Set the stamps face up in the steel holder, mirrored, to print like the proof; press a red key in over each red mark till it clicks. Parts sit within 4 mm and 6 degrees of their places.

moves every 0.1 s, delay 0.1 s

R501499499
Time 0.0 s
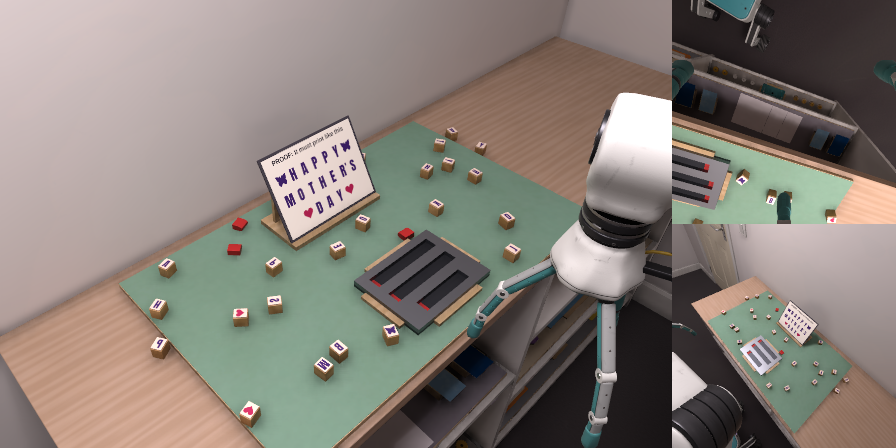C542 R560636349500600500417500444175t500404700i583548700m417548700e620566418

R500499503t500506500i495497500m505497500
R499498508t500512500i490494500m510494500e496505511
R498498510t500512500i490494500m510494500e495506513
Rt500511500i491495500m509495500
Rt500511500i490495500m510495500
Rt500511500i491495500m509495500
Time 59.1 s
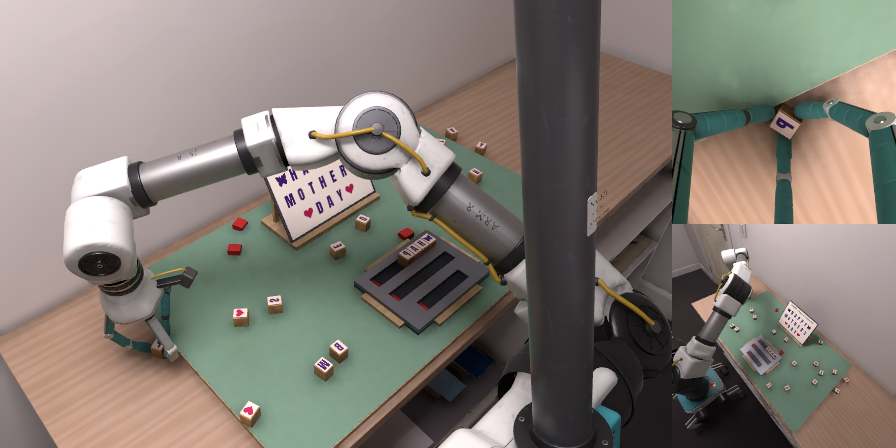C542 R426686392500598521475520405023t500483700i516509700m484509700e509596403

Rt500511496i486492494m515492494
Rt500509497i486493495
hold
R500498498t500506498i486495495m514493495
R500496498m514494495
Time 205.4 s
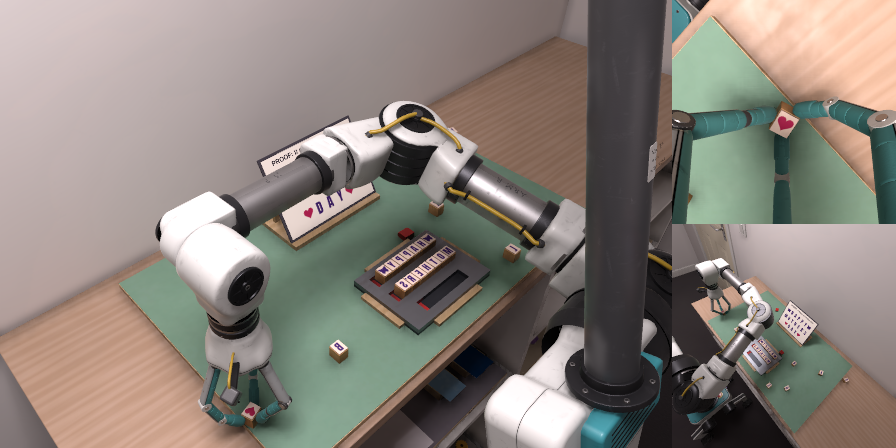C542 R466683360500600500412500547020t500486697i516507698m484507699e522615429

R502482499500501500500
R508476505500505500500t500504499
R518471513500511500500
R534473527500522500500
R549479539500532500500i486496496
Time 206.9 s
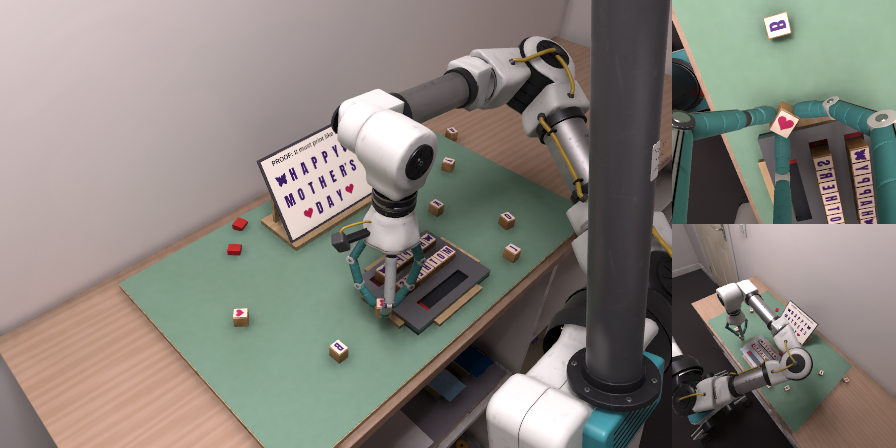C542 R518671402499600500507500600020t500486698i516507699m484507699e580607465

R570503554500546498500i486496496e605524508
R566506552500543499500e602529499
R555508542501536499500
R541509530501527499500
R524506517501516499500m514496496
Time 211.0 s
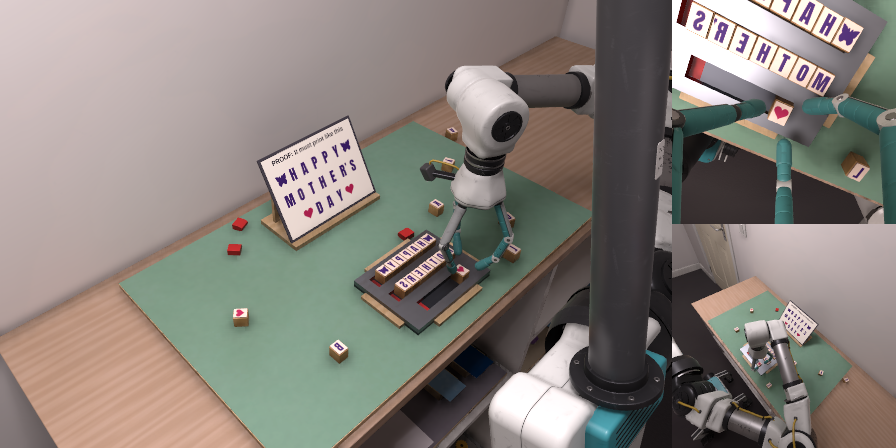C542 R552676429500600500579500562040t500474700i523513700m478513699e631620466

R516496520500554500500
R518497522500557499500e528510489
R518498522500559499500e528511490
R518499522500560499500e527511489
R518498522501560500500e526512489
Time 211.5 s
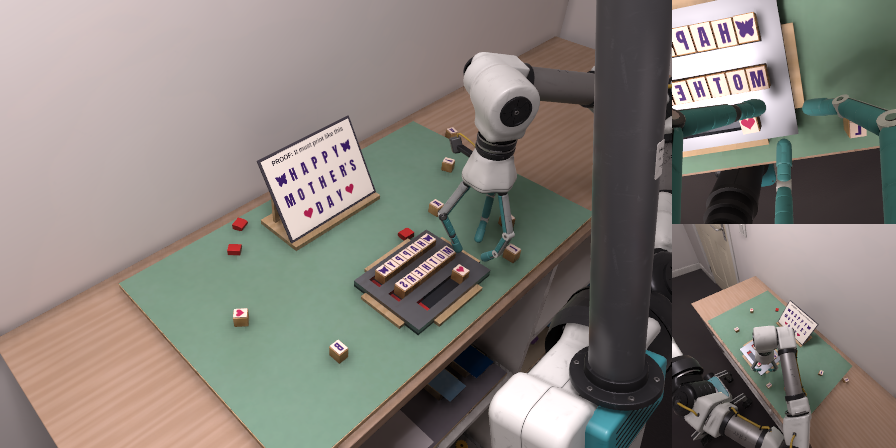C542 R558674437500600499600500498040t500474700i523514700m478513699e640623463

R518499522501560500500e525513489
R518499522501559500500e524512488
R518499522500559499500
R517499522500560499500
R517499521500560500500
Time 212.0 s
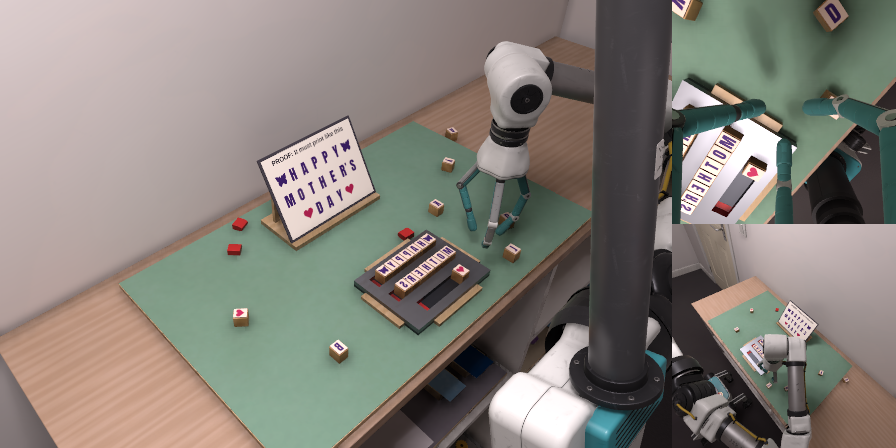C542 R565674446500600500568500427040t500474700i523514700m478513699e649627459

R518499522500560500500
R518498522500560500500
R518498522500560499500
R518499522500560499500
R517499522501559499500
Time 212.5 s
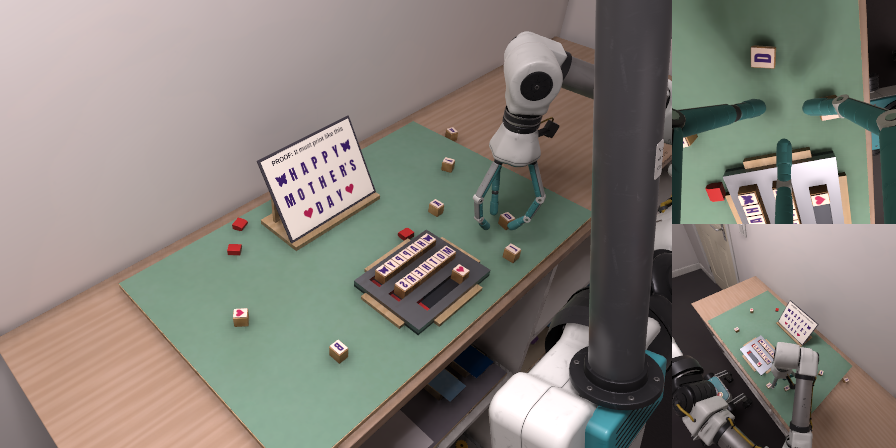C542 R572674455500600499495499400040t500474700i523514700m478513699e655632455

R518500522501559500500
R517502521500558500500
R515505519500552500500
R512506514500541500500
R508505509501528499500
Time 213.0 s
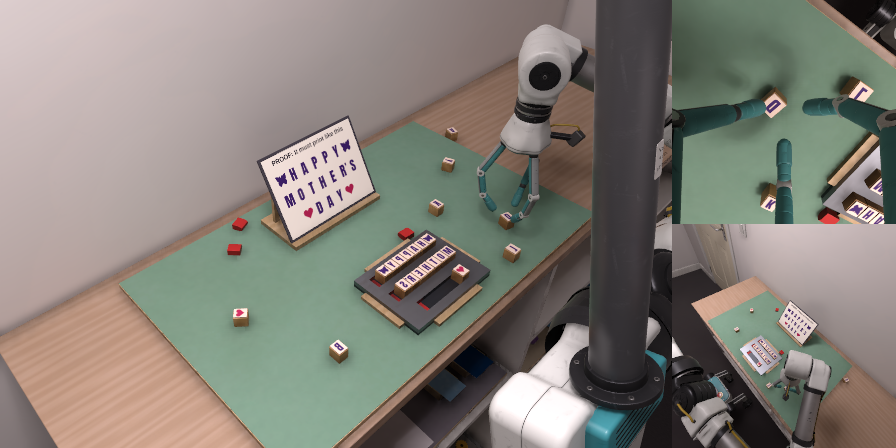C542 R578675464499600499426499433040t500474700i523514700m478513699e660636452

R505503504
hold
R500499499500502500500
R500499499
hold
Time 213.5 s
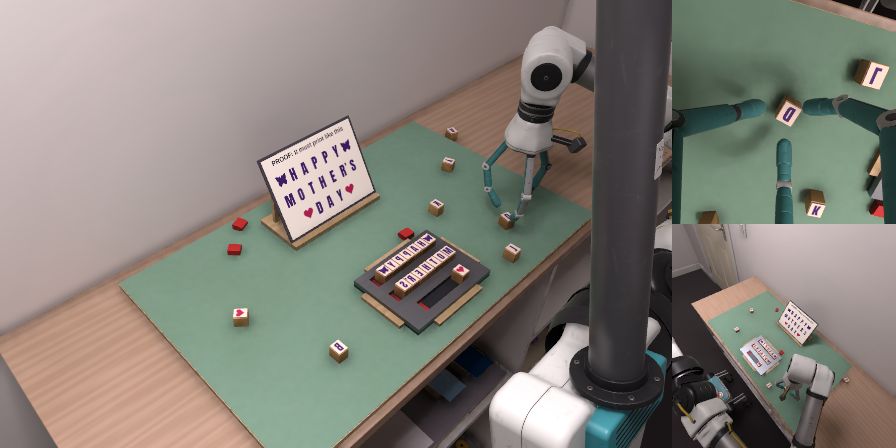C542 R581677467500600500412500453040t500474700i523514700m478513699e661637451

hold
R500506497
R500512496
R500516496
R500515497
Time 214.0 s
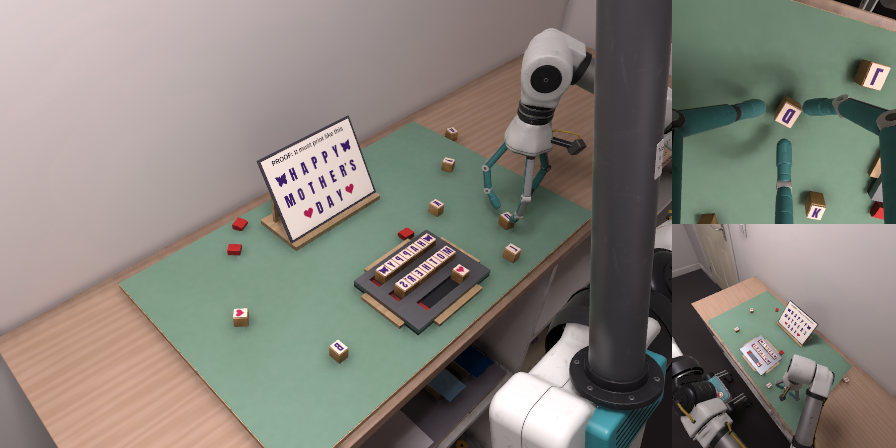C542 R581679467500600500412500453040t500474700i523514700m478513699e662638451

R500511498
R500505498
hold
hold
hold
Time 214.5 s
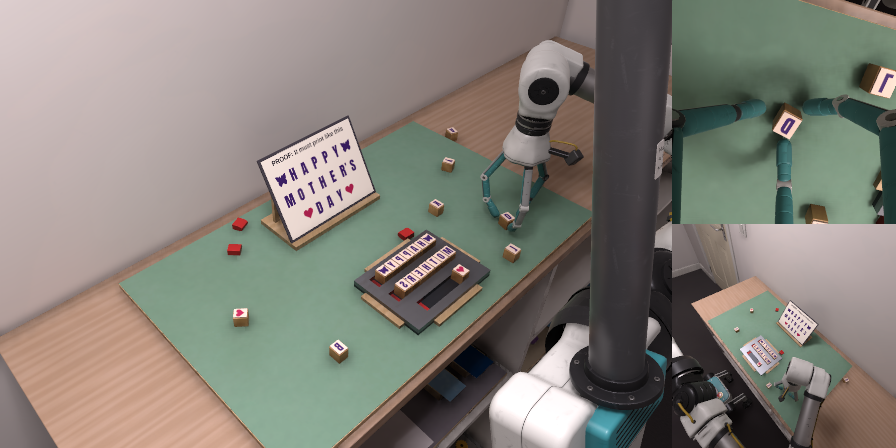C542 R581683466500600500412500453040t500474700i523514700m478513699e663639450

hold
Rt500503500i498498500m502499500
Rt500509500i493495500m507496500
Rt500503500i498499500m501499500
Rt500505498i493496498m506496498
Rt500503500i498499500m501499500
Ri496498500m503498500
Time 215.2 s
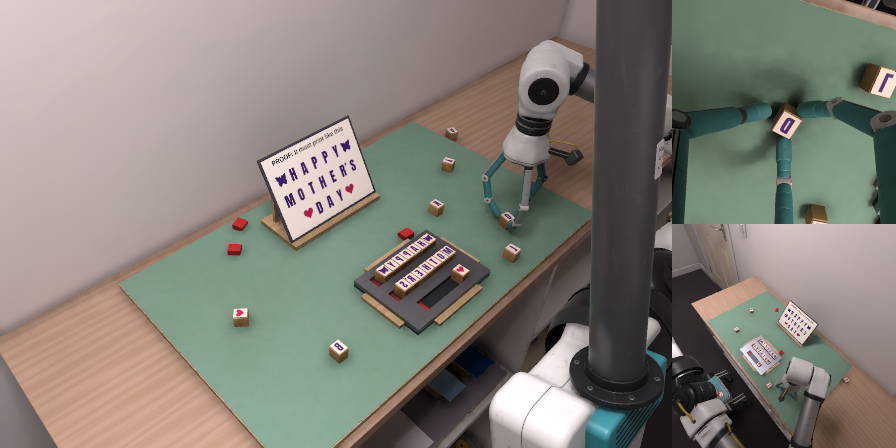C542 R581683466500600500412500453026t500481699i517510699m482510698e663639450

Rt500502501i501501501m498502501
Rt500501499i497499499m503499499
Rt500505498i491496497m508496498
Rt500508497i486492495m514493496
Rt500508497
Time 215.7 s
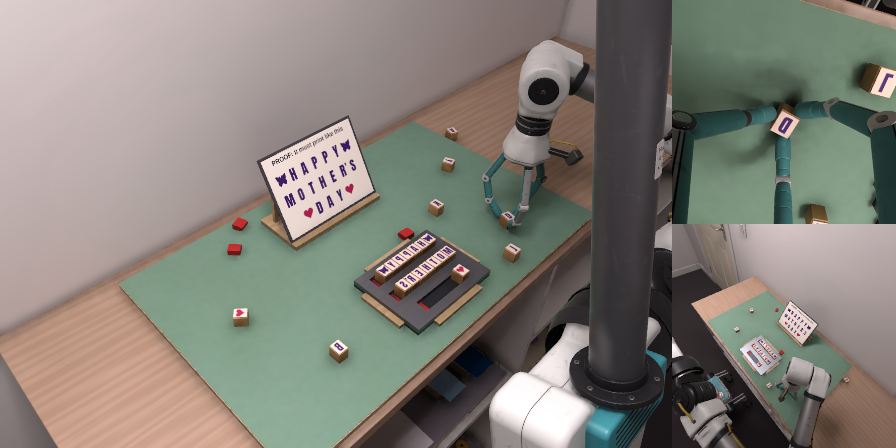C542 R581683466500600500412500453021t500486698i516508699m483508699e663639450

Rt500506498m513494496
Ri486495495
R500496498
R500493498
R500487499
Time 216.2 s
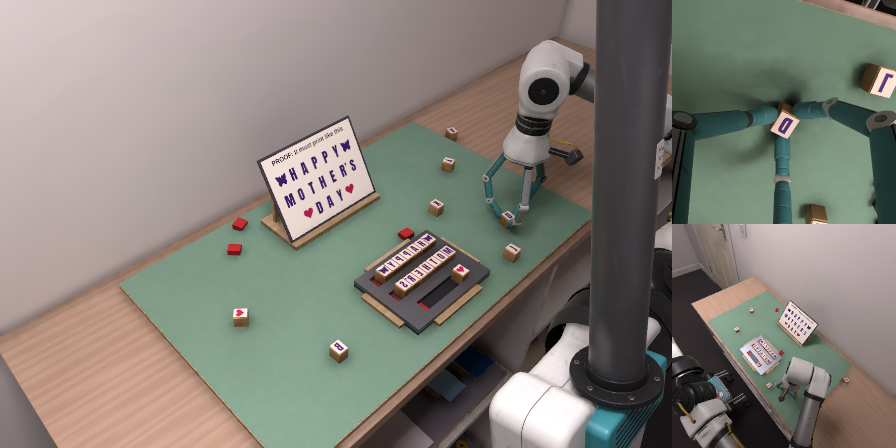C542 R581683466500600500412500453020t500487698i515507699m483508699e663639450

R499482498501499500500
R497476496501494500500
R495472492500486500500
R490473487500472500500
R486479481500459500500
